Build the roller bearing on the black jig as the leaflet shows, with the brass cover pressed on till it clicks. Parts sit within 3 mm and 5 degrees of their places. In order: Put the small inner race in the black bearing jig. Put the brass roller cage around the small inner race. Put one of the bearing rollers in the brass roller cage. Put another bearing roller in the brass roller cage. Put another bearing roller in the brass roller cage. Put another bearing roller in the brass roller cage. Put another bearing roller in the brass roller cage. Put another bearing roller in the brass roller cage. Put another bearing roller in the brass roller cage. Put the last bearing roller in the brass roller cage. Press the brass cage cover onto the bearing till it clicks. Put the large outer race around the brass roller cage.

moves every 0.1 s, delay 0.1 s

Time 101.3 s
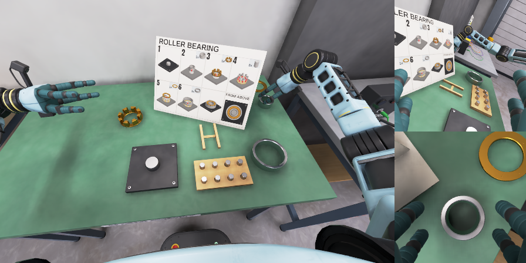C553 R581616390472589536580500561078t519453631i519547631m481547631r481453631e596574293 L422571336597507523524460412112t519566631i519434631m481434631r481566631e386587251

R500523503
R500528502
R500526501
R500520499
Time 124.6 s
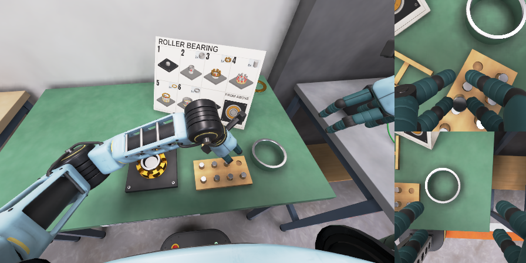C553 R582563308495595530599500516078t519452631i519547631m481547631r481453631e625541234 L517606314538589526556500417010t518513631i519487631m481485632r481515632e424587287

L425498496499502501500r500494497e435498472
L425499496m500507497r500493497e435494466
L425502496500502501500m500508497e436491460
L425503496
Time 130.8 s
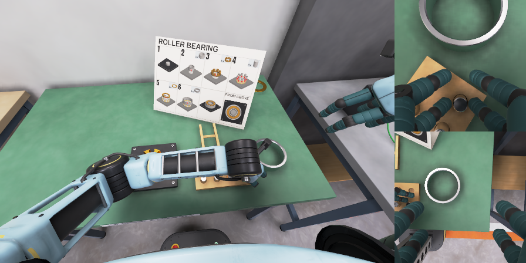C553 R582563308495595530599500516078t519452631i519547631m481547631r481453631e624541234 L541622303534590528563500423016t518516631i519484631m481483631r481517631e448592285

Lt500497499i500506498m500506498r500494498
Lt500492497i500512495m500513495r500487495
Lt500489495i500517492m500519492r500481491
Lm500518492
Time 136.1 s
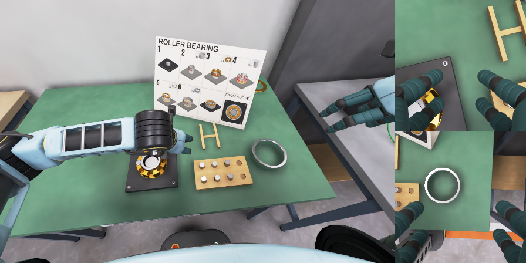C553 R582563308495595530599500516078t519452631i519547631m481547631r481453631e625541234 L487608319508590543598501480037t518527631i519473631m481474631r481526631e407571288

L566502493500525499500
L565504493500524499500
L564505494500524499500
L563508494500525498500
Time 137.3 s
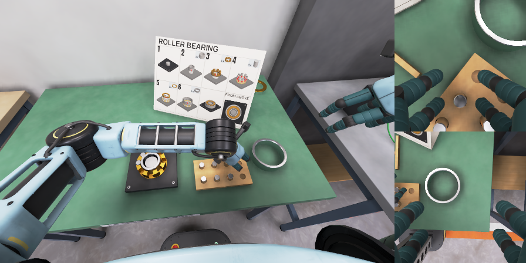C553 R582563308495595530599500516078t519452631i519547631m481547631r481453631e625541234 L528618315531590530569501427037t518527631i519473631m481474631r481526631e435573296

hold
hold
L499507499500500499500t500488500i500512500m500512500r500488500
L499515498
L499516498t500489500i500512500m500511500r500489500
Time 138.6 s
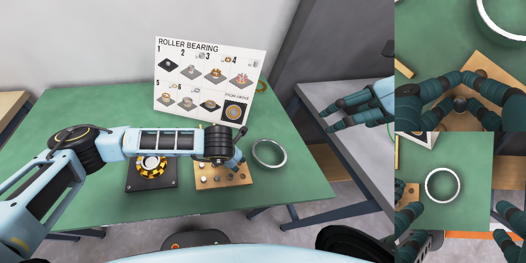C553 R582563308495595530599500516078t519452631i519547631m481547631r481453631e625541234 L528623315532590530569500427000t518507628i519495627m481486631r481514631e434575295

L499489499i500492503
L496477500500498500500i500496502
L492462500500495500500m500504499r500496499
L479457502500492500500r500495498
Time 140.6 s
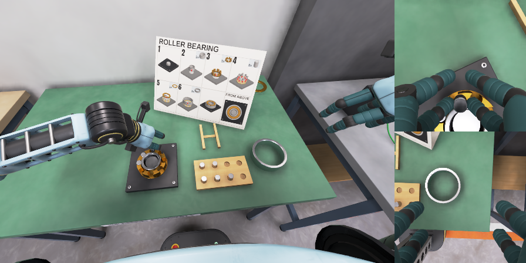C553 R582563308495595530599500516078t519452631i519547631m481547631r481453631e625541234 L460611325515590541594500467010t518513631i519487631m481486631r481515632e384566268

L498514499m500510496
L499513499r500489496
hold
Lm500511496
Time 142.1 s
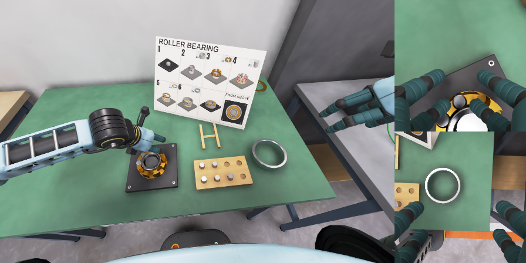C553 R582563308495595530599500516078t519452631i519547631m481547631r481453631e625541234 L461614325514590541594500467036t518526631i519474631m481479629r481521629e385567269

L552484481500512500500m500496502r500504502
L560488479500513500500
L564492478500513500500
L565495477500514500500m500499500r500501500
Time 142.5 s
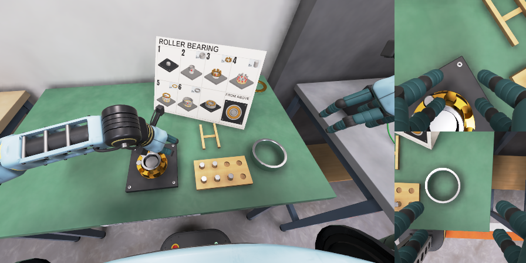C553 R582563308495595530599500516078t519452631i519547631m481547631r481453631e625541234 L474609321518590539590500457037t518526631i519474631m481474631r481526631e391569277

L565497476500514500500
L565499476500514499500
L565501476500513499500
L565503476500513499500
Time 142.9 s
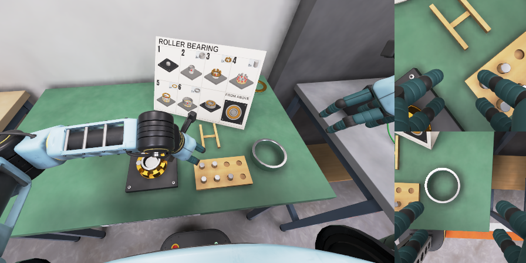C553 R582563308495595530599500516078t519452631i519547631m481547631r481453631e625541234 L495608314523590536583501444037t518526631i519474631m481473631r481527631e407571288

L565506477500513499500
L563509477500514500500
L556514480500514499500
L546519483500513499500
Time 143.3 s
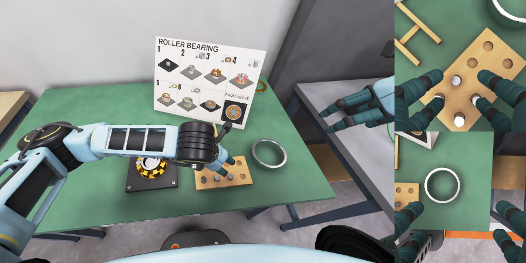C553 R582563308495595530599500516078t519452631i519547631m481547631r481453631e625541234 L516610306528591532574501433037t518526631i519474631m481473631r481527631e425573295

L531522488500510499500
L517522493500508499500
L507516496
hold
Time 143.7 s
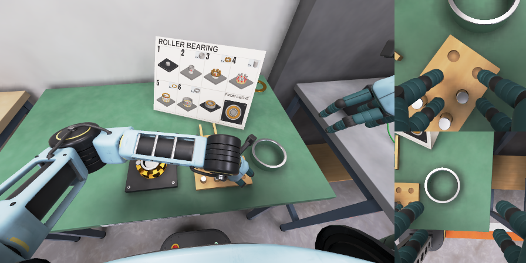C553 R582564308495595530599500516078t519452631i519547631m481547631r481453631e624541234 L529617302532591528564501423037t518526631i519474631m481473631r481527631e436575295

hold
hold
hold
L498508500t500494500i500506500m500506500r500494500
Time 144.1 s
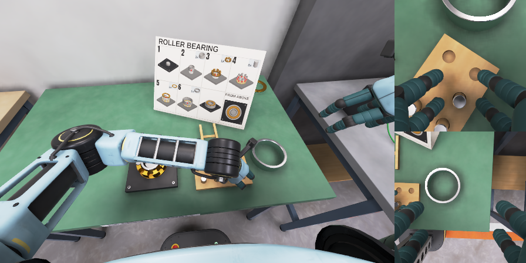C553 R582563308495595530599500516078t519452631i519547631m481547631r481453631e625541234 L530619302533590527563500423037t518526631i519474631m481473631r481527631e436576295

L498514500499500500500t500488500i500512500m500512500r500488500
L498515500t500488500i500512500m500512500r500488500
L499511499t500498499i500504499m500503499r500497499
Lt500494498i500510497m500510497r500490497
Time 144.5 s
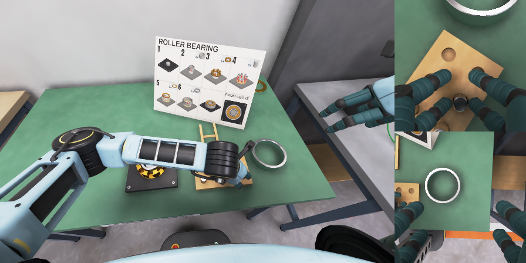C553 R582563308495595530599500516078t519452631i519547631m481547631r481453631e625541234 L529623302533591526563500423016t518515631i519484631m481484631r481517631e435577295

Lt500498499i500503499m500503499r500497499
Lt500493498i500510497m500510497r500490497
Lt500491497i500514494m500516494r500484494
Lt500490496i500515493m500519492r500481492
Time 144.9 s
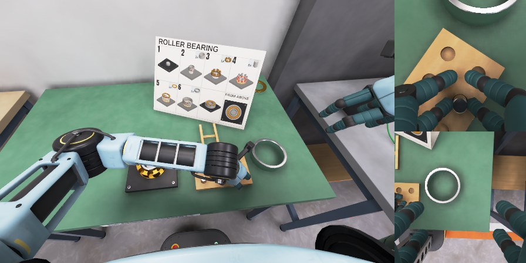C553 R582563308495595530599500516078t519452631i519547631m481547631r481453631e625541234 L529623302533591526563500423004t518511629i519491629m481485630r481515630e435577294

Lr500482492
L499495499t500500501i500499500m500509497r500491497
L499487499t500504502i500494502m500503499r500497499
L495474501500498499500i500494502
L488459503500495500500t500501500i500499501m500506498r500494498
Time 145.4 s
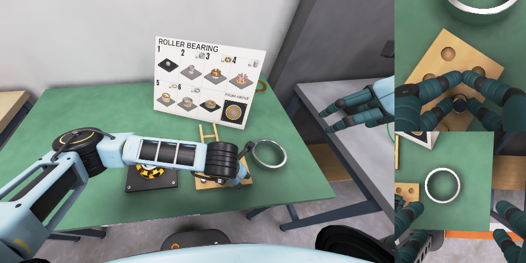C553 R582563308495595530599500516078t519452631i519547631m481547631r481453631e625541234 L529622302533591526563500423000t518509629i519494628m481485630r481515630e435577295

L474456507500493500500t500495498i500507497m500514495r500486495
L457461513501491500500t500491496i500513494m500519492r500481492
L443473517501490500500r500482492
L434484521500490500500t500497499i500505498m500514494r500486494e443494487
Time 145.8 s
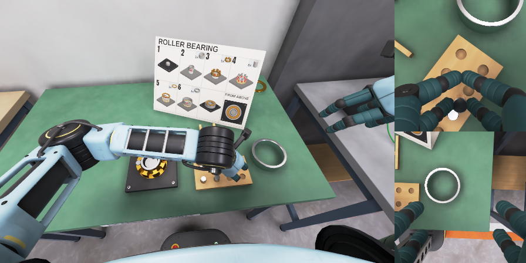C553 R582564308495595530599500516078t519452631i519547631m481547631r481453631e624541234 L521609305531590529569500428000t518507628i519495627m481486630r481514630e426571296

L430491522500490501500t500507503i500491504m500501501r500499501e438498480
L429496522500490501500m500502501e438498474
L429500522500490501500t500505502r500498501e439496469
L428503522500490501500r500496500e442493465
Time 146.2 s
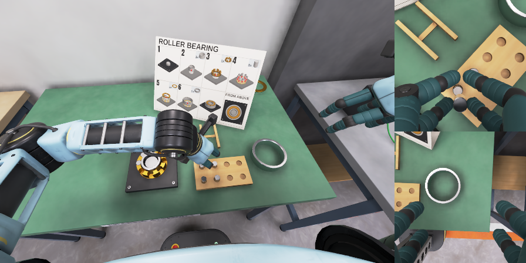C553 R582564308495595530599500516078t519452631i519547631m481547631r481453631e625541234 L499606312528590533576499435008t518513631i519489630m481485632r481516632e406570288

L429506522500489501500m500504499
L431510521500489501500r500495499
L441512518500490501500m500505498r500495498
L456513513500493501500
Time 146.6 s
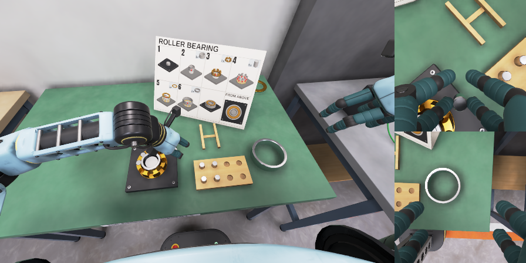C553 R582563308495595530599500516078t519452631i519547631m481547631r481453631e625541234 L480607319525590535582500443011t518513631i519487631m481485632r481515633e393568279

L473513508m500506498r500494497
L486513504
L494514501m500507498
L498515499r500494498
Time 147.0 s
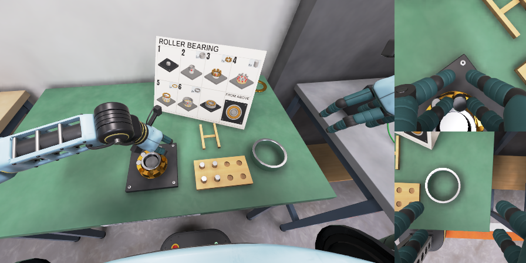C553 R582563308495595530599500516078t519452631i519547631m481547631r481453631e625541234 L468612323522591536586500448011t518513631i519487631m481485632r481515632e387568271

L499513499r500493497
Lm500508497
hold
Lr500492497
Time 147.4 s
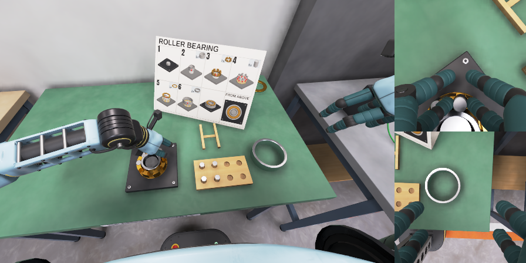C553 R582563308495595530599500516078t519452631i519547631m481547631r481453631e625541234 L468616323522591536586500449011t518513631i519487631m481485632r481515631e387569271

Lm500508497
Lm500509497r500491497
Lt500506500i500494500m500502497r500498498
L500499499t500513500i500487500m500493497r500506498
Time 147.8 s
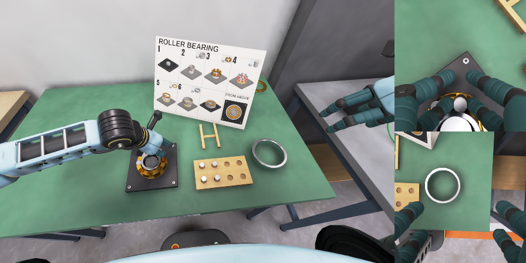C553 R582563308495595530599500516078t519452631i519547631m481547631r481453631e625541234 L468616323522591536586500449013t518515631i519486631m481485631r481515631e387569271

L500498499m500491498r500508498
L501493498m500490499r500509499
L506487497500502500500i500496500m500493501r500507501
L520482495500506500500
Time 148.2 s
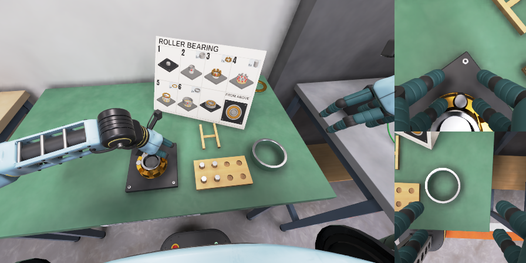C553 R582563308495595530599500516078t519452631i519547631m481547631r481453631e625541234 L469615322522591536586500448036t518526631i519474631m481476630r481524630e387569271

L537481492500510500500
L553485489500512500500m500499501
L561489488500513500500
L565494486500514500500
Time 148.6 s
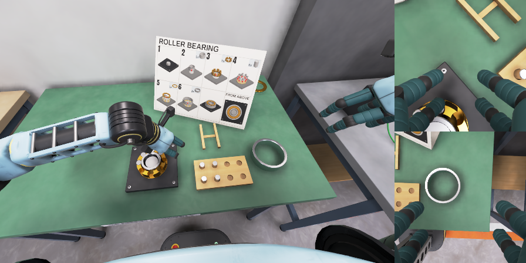C553 R582563308495595530599500516078t519452631i519547631m481547631r481453631e625541234 L480610320525591534580500440037t518526631i519474631m481474631r481526631e392569277

L566498486500514499500
L566503485500514499500
L564507486501514499500
L557514487501514499500
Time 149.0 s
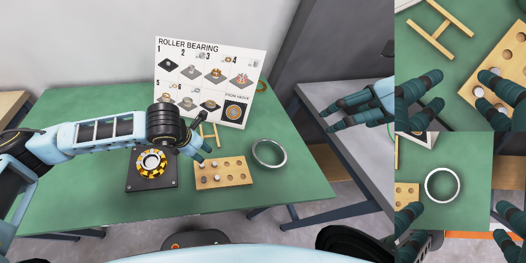C553 R582563308495595530599500516078t519452631i519547631m481547631r481453631e625541234 L504610316530591529569500428037t518526631i519474631m481474631r481526631e412572291

L547519489501513499500
L531522492500510499500
L517521495500507499500
L507515497500504499500
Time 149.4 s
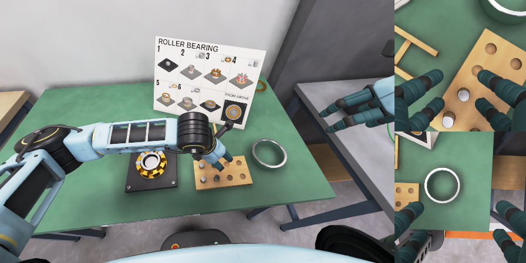C553 R582563308495595530599500516078t519452631i519547631m481547631r481453631e624541234 L516615313533591525560500420037t518526631i519474631m481474631r481526631e421574293

hold
L500503499
L499501499
hold
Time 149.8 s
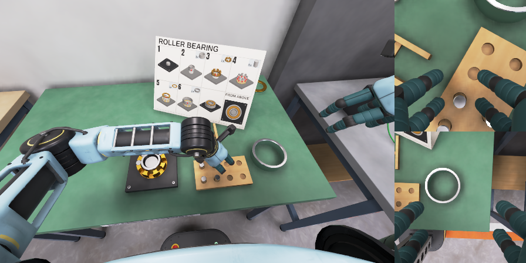C553 R582563308495595530599500516078t519452631i519547631m481547631r481453631e625541234 L517618313534591525558500419037t518526631i519474631m481474631r481526631e422575293

hold
L498508499t500488500i500512500m500512500r500489500
L498515499500501500500
L498516499t500489500i500511500m500511500r500489500
L499511499t500496498i500506498m500506498r500494498
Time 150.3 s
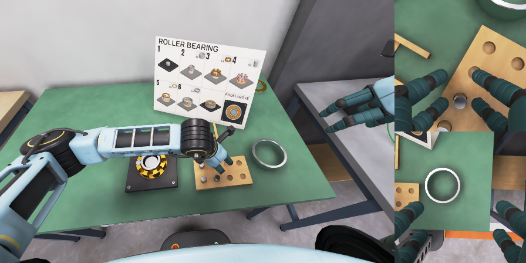C553 R582563308495595530599500516078t519452631i519547631m481547631r481453631e625541234 L517621313534591524558500418018t518516631i519483631m481483631r481517631e422577292

Lt500498500i500503500m500503500r500501500
Lt500496499i500506498m500507498r500493498
Lt500492497i500512495m500514495r500486495
Lt500489495i500517492m500519491r500480492
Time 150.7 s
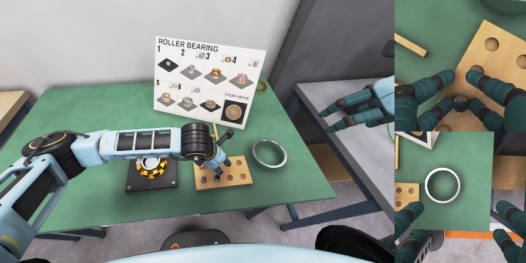C553 R582563308495595530599500516078t519452631i519547631m481547631r481453631e625541234 L517623313534591524557500418007t518511630i519489630m481486631r481516631e422577292

Li500513494m500518492r500482492
Lt500498499i500504498m500513494r500487495
L499496499t500504502i500494503m500503499r500497499
L499490499t500505502i500493502
L497478499t500503502i500495502
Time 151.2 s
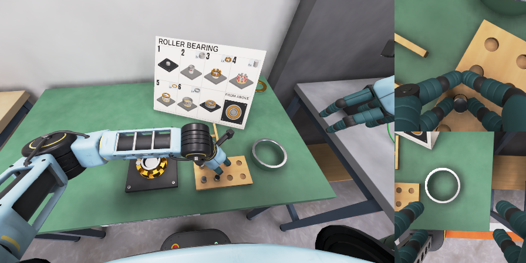C553 R582563308495595530599500516078t519452631i519547631m481547631r481453631e625541234 L517623313534591524557500418000t518509629i519493628m481485631r481515631e422577292

L493465499t500497499i500503498m500510496r500490496
L482458500500501500500t500492496i500512495m500517493r500483493
L466460500500502500500t500491496i500513494m500519492r500482492
L450470501500503500500t500495497i500508496m500517492r500483493
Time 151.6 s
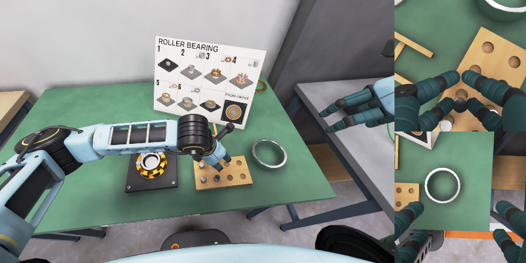C553 R582563308495595530599500516078t519452631i519547631m481547631r481453631e624541234 L514613313535591524557500418000t518507628i519495627m481486631r481515630e418572293

L440481501500503500500t500501501i500499501m500508497r500492498
L435491501500503500500t500505502i500494502m500503499r500497499
L433499501i500494502
L435504501500502500500t500505502i500493503m500501500r500497500
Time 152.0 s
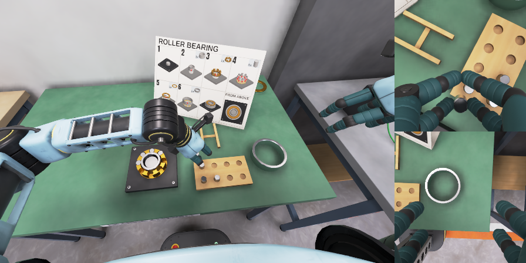C553 R582563308495595530599500516078t519452631i519547631m481547631r481453631e625541234 L499607313536590524555500416000t518509629i519493628m481486631r481515631e405569287

L437508501500502501500t500502501i500496502m500502500
L447511500500502501500t500501501r500496500
L461513500i500499501m500504500
L476513500r500495499
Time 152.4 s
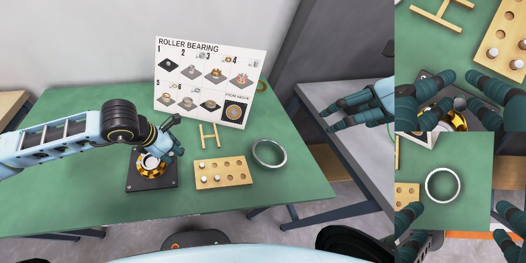C553 R582563308495595530599500516078t519452631i519547631m481547631r481453631e625541234 L479609314536590523553500415009t518513631i519488630m481484632r481515632e388567274

L488513499m500505499
L495513499r500495499
L498514499m500506498r500495499
L499513499r500494498
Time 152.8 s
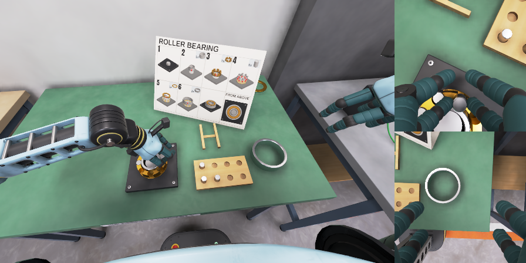C553 R582563308495595530599500516078t519452631i519547631m481547631r481453631e625541234 L473613314536590523552500415010t518513631i519487631m481484632r481515632e384567269

Lm500507498
hold
Lm500507497r500493498
Lm500508497
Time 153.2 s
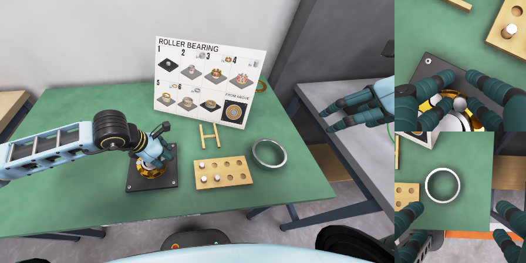C553 R582563308495595530599500516078t519452631i519547631m481547631r481453631e625541234 L473616314536591523552500415010t518513631i519487631m481485632r481515632e385568268

Lr500492497
Lm500508497
hold
Lt500512500i500489500m500496498r500504498
